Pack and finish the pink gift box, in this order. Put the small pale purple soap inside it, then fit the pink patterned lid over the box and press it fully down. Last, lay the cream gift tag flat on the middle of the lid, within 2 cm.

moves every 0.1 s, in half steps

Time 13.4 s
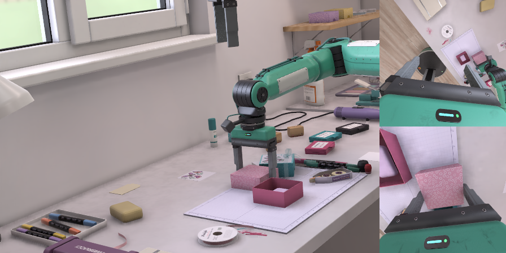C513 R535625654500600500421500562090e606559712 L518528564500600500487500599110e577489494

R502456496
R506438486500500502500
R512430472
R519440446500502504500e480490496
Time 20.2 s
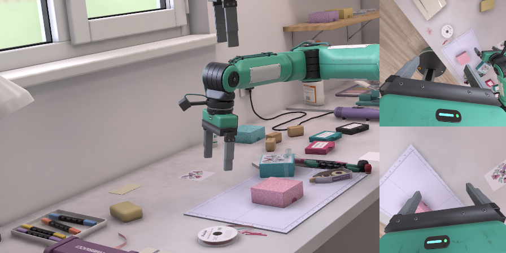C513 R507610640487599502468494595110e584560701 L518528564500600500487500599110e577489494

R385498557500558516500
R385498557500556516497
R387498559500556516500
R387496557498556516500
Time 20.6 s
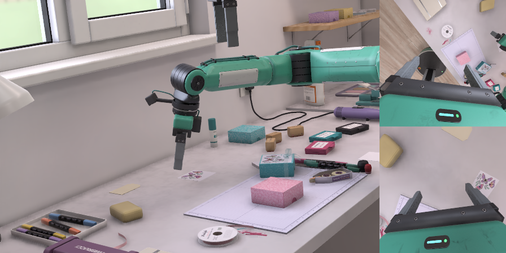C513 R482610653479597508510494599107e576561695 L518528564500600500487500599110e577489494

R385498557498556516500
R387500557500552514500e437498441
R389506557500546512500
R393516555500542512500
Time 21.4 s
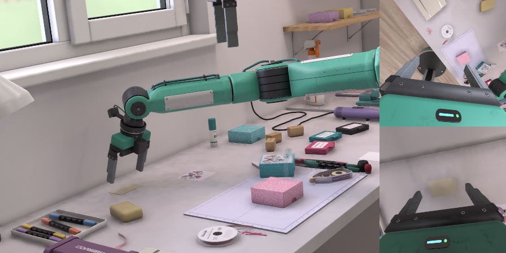C513 R446623672474594520561500579107e554566671 L518528564500600500487500599110e577489494

R500524500
hold
hold
hold
R502500498500500500497
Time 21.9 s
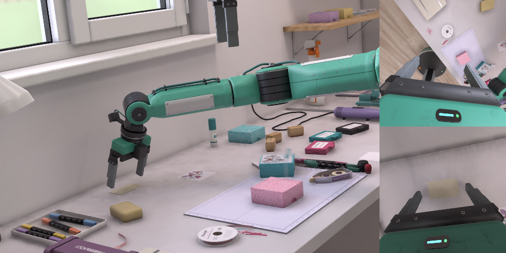C513 R446625672473594521561500580107e554567670 L518528564500600500487500599110e577489494

R504502496500502500496
R506504494500502502497
R508506496
R508506496
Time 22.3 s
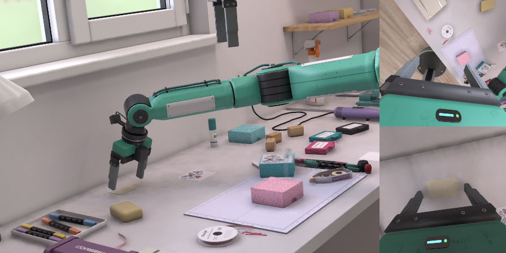C513 R447627672473594521561500579101e554568671 L518528564500600500487500599110e577489494

R508506496
R506508496
R504508498
R502508498
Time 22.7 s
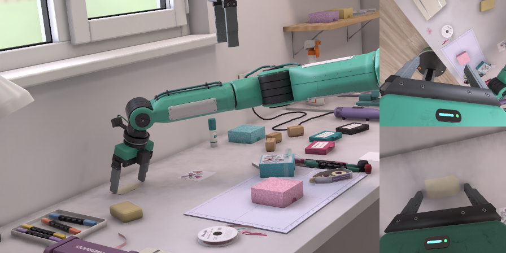C513 R448629671473594521561500579101e555569672 L518528564500600500487500599110e577489494

R502508498
R502508498
R502508498
R502496498
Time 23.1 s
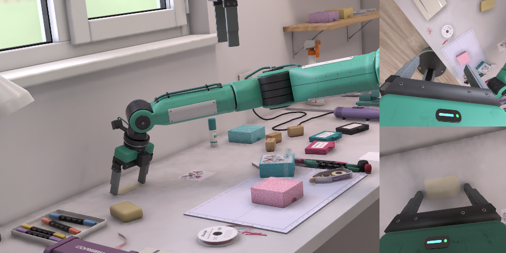C513 R448631671473594521561500579101e555570671 L518527564500600500487500599110e577489494

hold
hold
hold
hold
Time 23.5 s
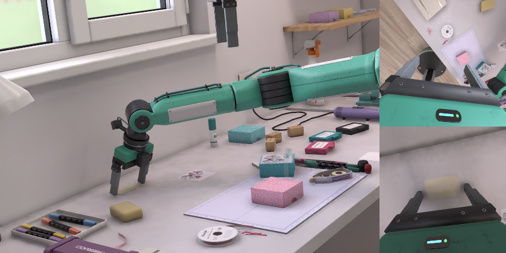C513 R447630671473594521561500579101e555570671 L518528564500600500487500599110e577489494

hold
R502502498
R502504498500500500497
hold
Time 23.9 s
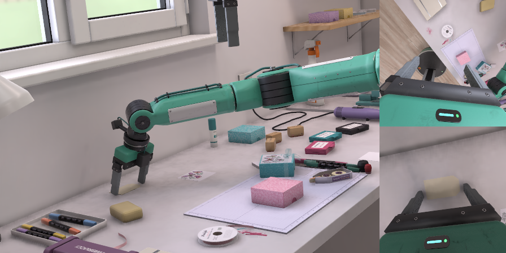C513 R448631672473594521561500579098e555570671 L518528564500600500487500599110e577489494

R502504498500500502497
R502504498
R500504496498500500497
hold
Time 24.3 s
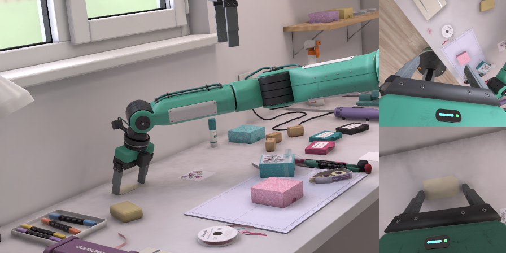C513 R448631672473594522561499579093e555570671 L518528564500600500487500599110e577489494

R500504494498500502497
hold
R500504494498500502497
hold
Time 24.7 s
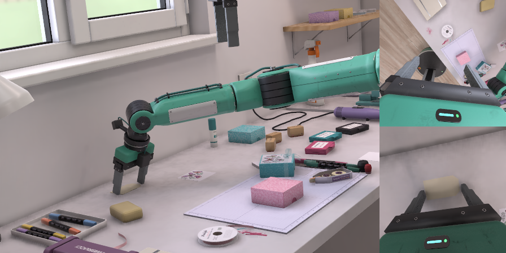C513 R448631672473594523562499579088e555570671 L518528564500600500487500599110e577489494

R500504494496498502497
hold
R500504494498500502497
hold
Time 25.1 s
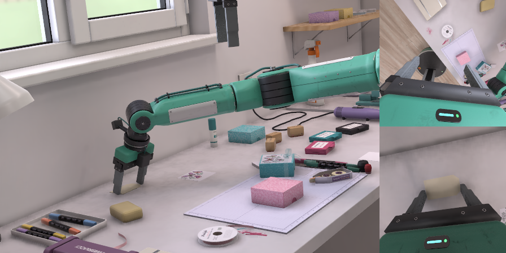C513 R448631672473594522561499579083e555570671 L518528564500600500487500599110e577489494

R500504496496500502497
hold
hold
hold
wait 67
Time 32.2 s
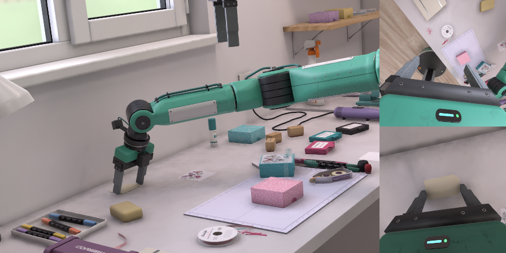C513 R448631671473594521561500579082e555570671 L518528564500600500487500599110e577489494

R502498498500500500500
hold
R502498500500500502497
hold
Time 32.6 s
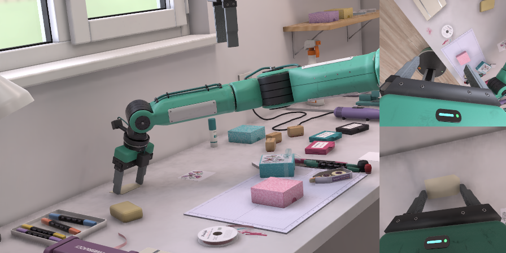C513 R448630671473594522561499579079e555570671 L518528564500600500487500599110e577489494

hold
R502500498498500500515
hold
hold
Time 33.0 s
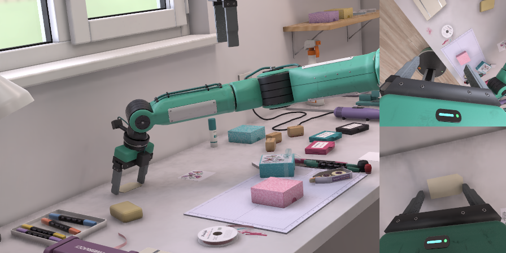C513 R448630671473594521562500579093e555570671 L518528564500600500487500599110e577489494

hold
R500500500
R496502504
R494504504
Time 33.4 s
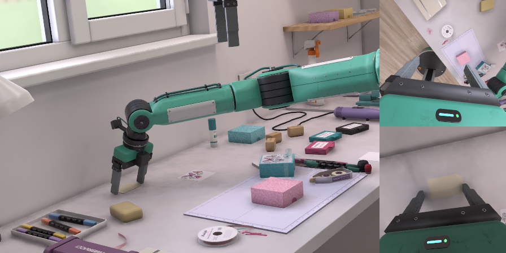C513 R447630672473594521562500579093e554570670 L518528564500600500487500599110e577489494

R494506504
R496506502
R498506502498498502497
hold
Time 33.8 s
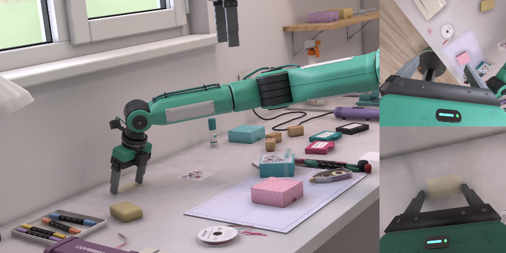C513 R446630673474594522562499579090e553570669 L518528564500600500487500599110e577489494

R500506500498500502497
hold
R500506498500498502497
hold
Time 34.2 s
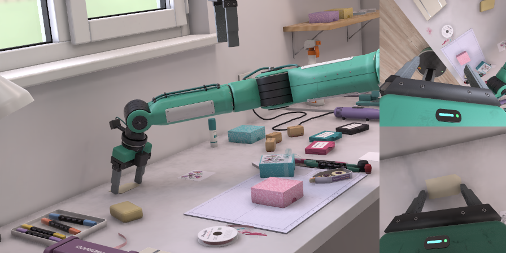C513 R446630673473594522561499579084e553570669 L518528564500600500487500599110e577489494

R500506496498500502497
hold
R500504496498500502497
hold
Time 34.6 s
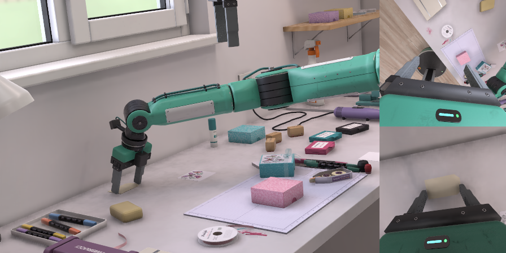C513 R446630673473594522562499579079e553570669 L518528564500600500487500599110e577489494

R500506496498498502497
hold
R500506498496500502497
hold
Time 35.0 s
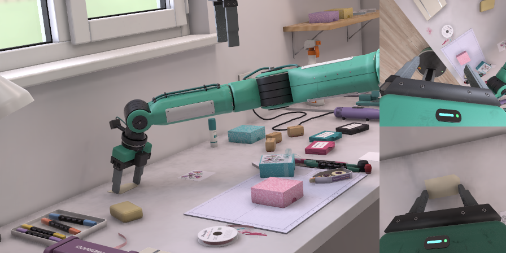C513 R446630673473594522562500579073e553570669 L518528564500600500487500599110e577489494

R500506496498500500497
hold
R500506496498498502497
hold
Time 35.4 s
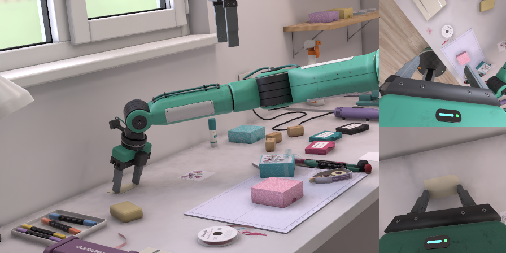C513 R446630673473594522561499579068e553570669 L518528564500600500487500599110e577489494

R502506496498500502497
hold
R502506496498500500497
hold
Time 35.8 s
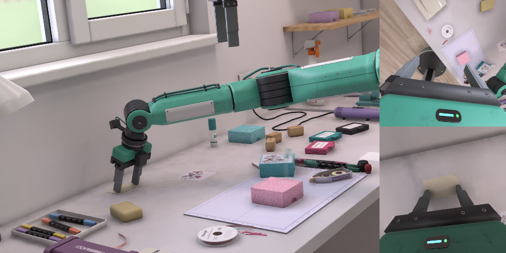C513 R446630673473594522561499579062e553570669 L518528564500600500487500599110e577489494

R500506496498500502497
hold
R502506496498500502497
hold
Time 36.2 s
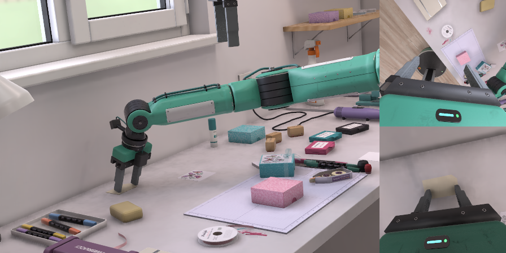C513 R446630673473594522562500579057e554570669 L518528564500600500487500599110e577489494

R502506496498500500497
hold
R500506496498500500497
hold
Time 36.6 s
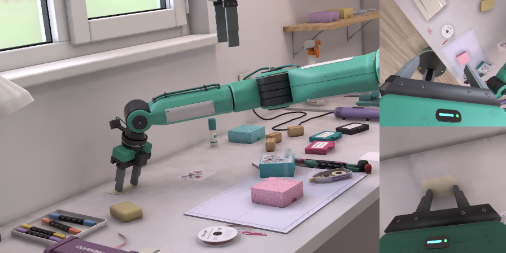C513 R446630673473594522562499579051e553570669 L518528564500600500487500599110e577489494

R500506494498498502497
hold
R500506496498500500497
hold
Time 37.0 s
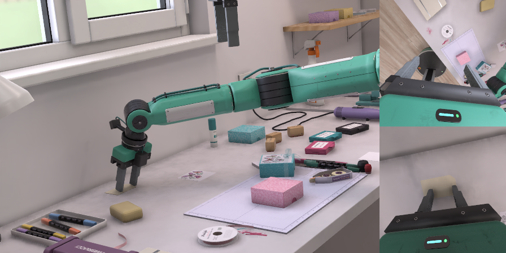C513 R446630673473594522561499579045e553570669 L518528564500600500487500599110e577489494

R500506496498500502497
hold
R502506496498500500497
hold
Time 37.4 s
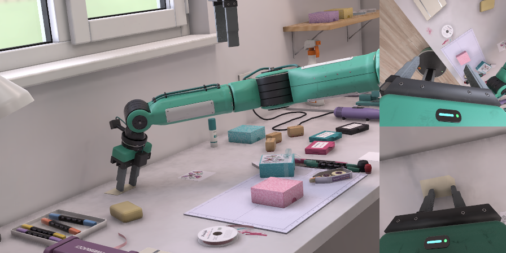C513 R446630673473594522562499579040e553570669 L518528564500600500487500599110e577489494

R500506494498500502497
hold
R502506496500498500497
hold
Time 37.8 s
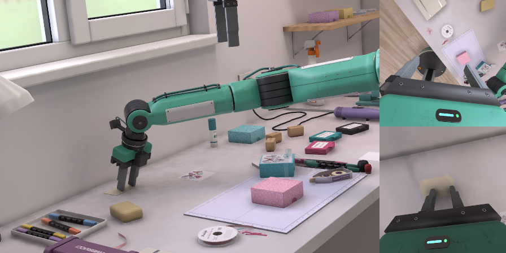C513 R446630673473594522561499579034e554570669 L518528564500600500487500599110e577489494

R500506496498500500497
hold
R500506496498500502497
hold
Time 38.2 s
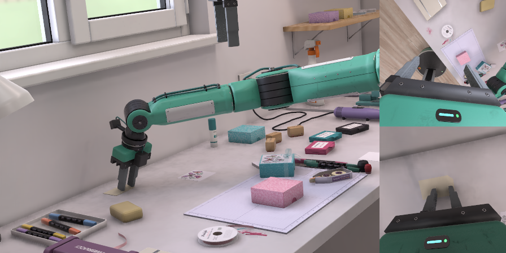C513 R446630673473594521561500579029e554570669 L518528564500600500487500599110e577489494

R502506496500500500497
hold
R502506496498500500497
hold
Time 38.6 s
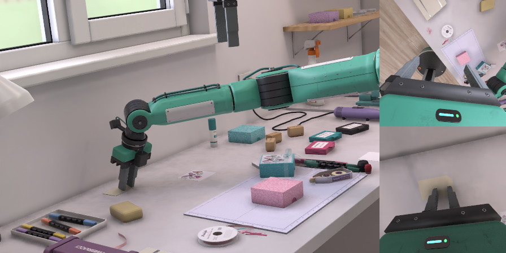C513 R446630673473594522562500579023e554570669 L518528564500600500487500599110e577489494

R502506496498500500497
hold
R500506496500500500497
hold
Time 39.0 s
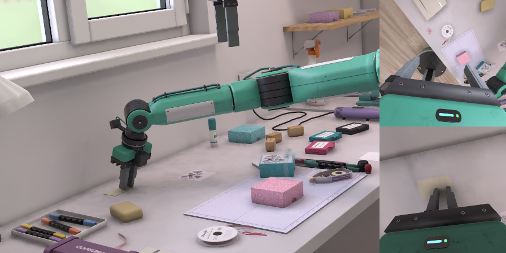C513 R446630673473594522562499579017e553570669 L518528564500600500487500599110e577489494

R500506496500498500497
hold
R502506496498500502497
hold
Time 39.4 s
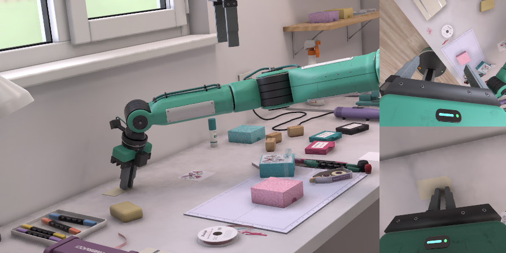C513 R446630673472594521561500579012e554570669 L518528564500600500487500599110e577489494

R502506496500500500497
hold
R500506496498500500497
R500506496498500500500
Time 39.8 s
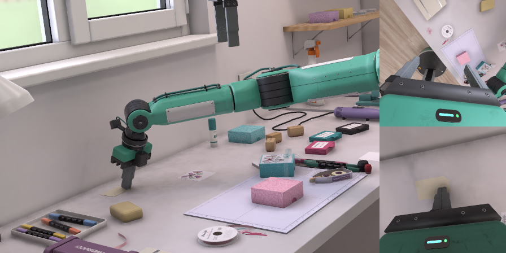C513 R446630673472594521562500579000e554571669 L518528564500600500487500599110e577489494

hold
R504506496500500498500
R514506494496500494500
R528506490492500488500
R540506488488498484500
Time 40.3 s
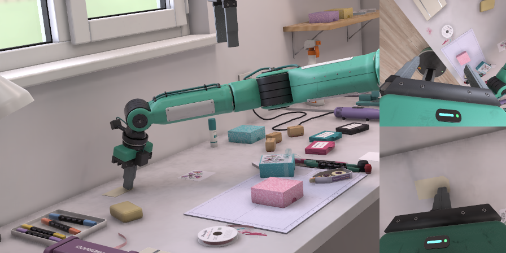C513 R447631672475595519562500579000e554570670 L518528564500600500487500599110e577489494

R548506488486498484500
R552506489486500482500
R552506489486500480500
R552506487486500480500
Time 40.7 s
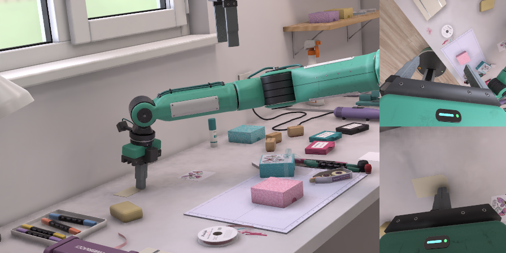C513 R457631670486599510561501579000e557571674 L518528564500600500487500599110e577489494

R548506486488500482500
R544506488490500484500e502500506
R536504492492500488500
R522504496494500492500
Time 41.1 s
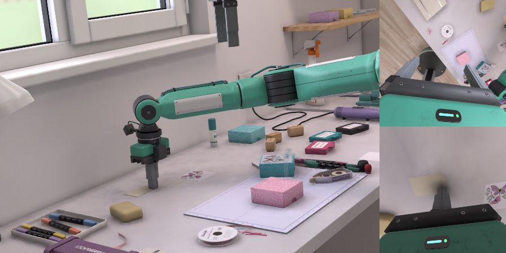C513 R466631667498600502561500579000e560571677 L518528564500600500487500599110e577489494

hold
hold
R502488496500490498500
R500476496500478500507
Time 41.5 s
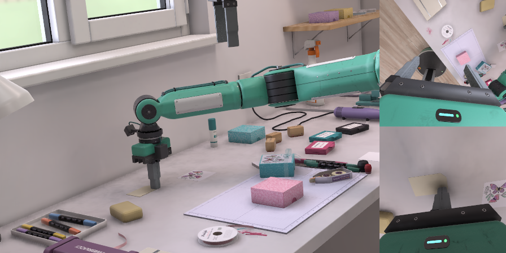C513 R467631667500600500561500579000e559571677 L518528564500600500487500599110e577489494

R494474494500460502500
R492484492500444500510
R490492490502436500500
R492494492502436502510
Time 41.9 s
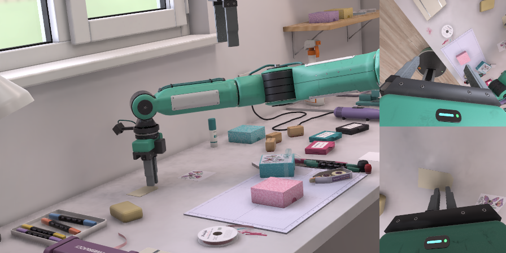C513 R465628666501600500525500597014e558569675 L518528564500600500487500599110e577489494

R494496494500436502500
R494496494500434500510e484492480
R492498494502434500500
R492498492502434502510
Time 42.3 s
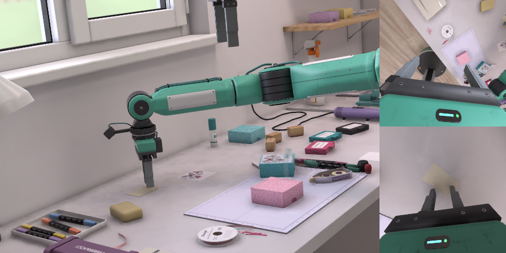C513 R463628665501600500476500597034e556568673 L518528564500600500487500599110e577489494

R492498492500436502500
R492498492500436500521
R490498492500436500500
R490498492500442502500
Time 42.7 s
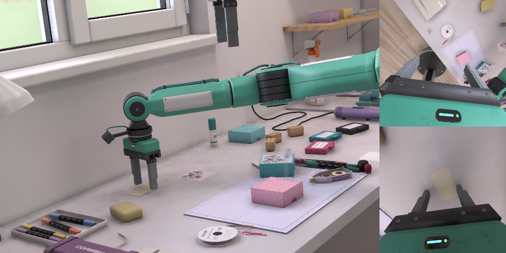C513 R461628663501600500434501575065e553568669 L518528564500600500487500599110e577489494

R494498494500464502500
hold
hold
R504496498
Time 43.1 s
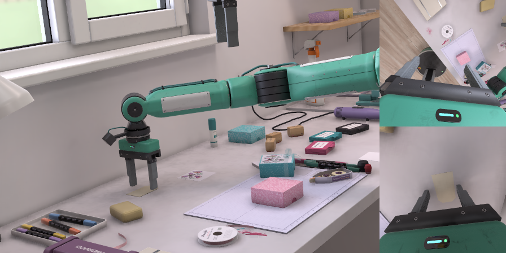C513 R459628663501600500423501563065e552568668 L518528564500600500487500599110e577489494

hold
hold
R504500502
R504504506502498500500
